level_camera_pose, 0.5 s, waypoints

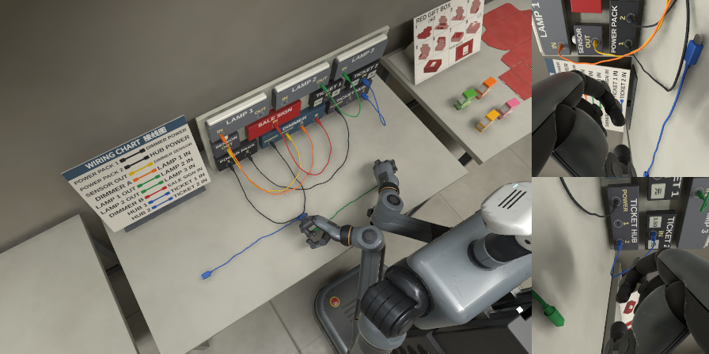R 452 1201 595, 62 62 47, -43 -23 87, 10, tips 17 28 108, 26 65 109, 6 44 75, -13 40 67. L 123 1174 341, -73 61 -30, 52 22 -83, 11, tips 17 -27 107, 26 -65 109, 6 -44 75, -13 -40 66. Base. Camera 1279, 0 90 43, 100 0 0
R613800399562562547457477587010t500500500i500500500m500500500r500500500 L531793335427561470552522417011t500500500i500500500m500500500r500500500 B500500500

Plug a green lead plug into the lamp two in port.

R613819399562562548455477587010i500499500r500500499
